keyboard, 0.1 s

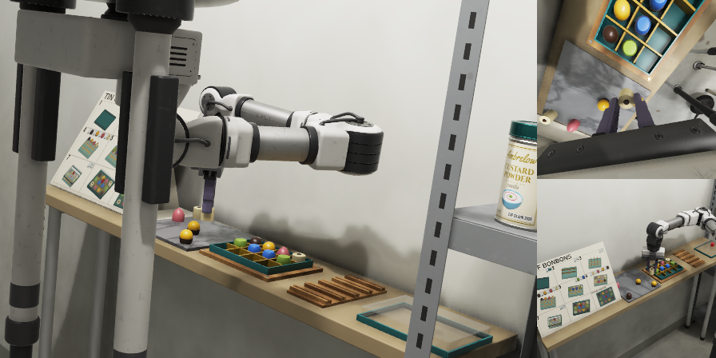R -88 349 1587, 0 100 1, -1 1 -100, 26. Camera 440, 2 17 99, 99 -12 0

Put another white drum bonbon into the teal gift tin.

> d13 f2 s14 x3
